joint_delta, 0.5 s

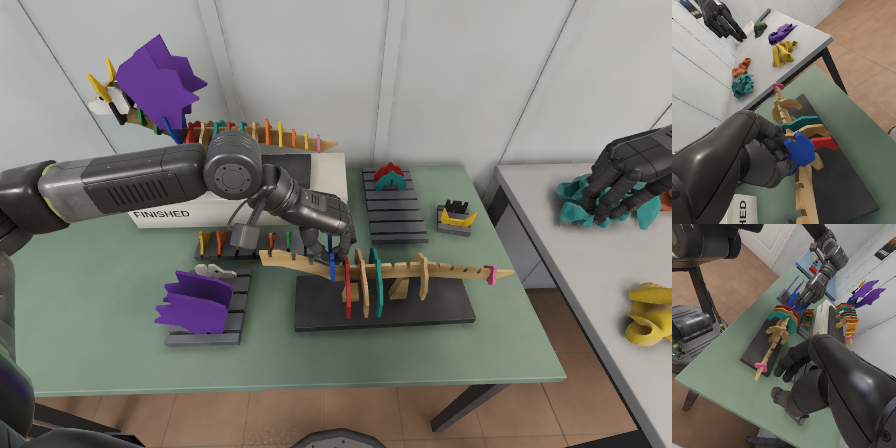R joints 102 49 -97 64 136 -95 -89, 493 -298 1067, -2 5 -100, -29 96 5, 13, tips 15 33 124, 24 61 126, 6 61 125, -10 40 66, -22 39 60. L joints 79 57 -81 121 90 -51 -11, 385 104 973, 3 -8 -100, -30 95 -8, 0, tips 15 -39 124, 24 -54 125, 5 -54 124, -10 -43 56, -22 -41 51. Torso joints 311. Base. Head 14 46. Camera 82 18 1401, 65 16 -74, 24 -97 -1

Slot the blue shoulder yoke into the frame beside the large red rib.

R500500500499500500500501t500500500r500500500l500500500 L485498492496485511496500t502478491i497511495m501510495r500501500l500500500 B500500500
